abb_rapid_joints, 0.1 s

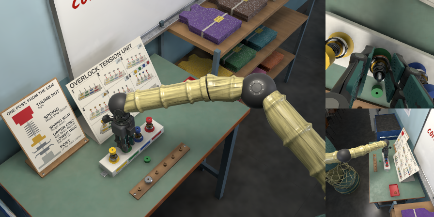R joints 109 0 58 65 -57 -72 32, 870 157 78, 0 0 -100, 36 -93 0, 29. Torso joints 587. Camera 32 509 1291, 56 -36 -75, -55 -84 -1
MoveAbsJ [109.5,0.4,57.6,64.5,-57.0,-71.7,32.0], vmax, fine, tool0;
g_MoveTo 28.9;
Set_torso [587.3];

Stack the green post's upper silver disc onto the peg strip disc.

MoveAbsJ [109.1,0.4,57.7,64.5,-57.4,-71.5,32.1], vmax, fine, tool0;
g_MoveTo 42.1;
